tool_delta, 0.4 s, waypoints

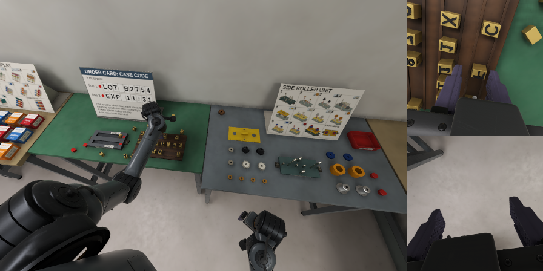R 202 744 6, 0 100 0, 74 0 -67, 94. L -241 745 467, 0 100 0, 9 0 100, 37. Base. Head 42 59. Camera 1666, 0 85 52, 100 0 0

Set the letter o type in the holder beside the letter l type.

R500500500500500500500 L429505503501500498500 B500500500 E499500
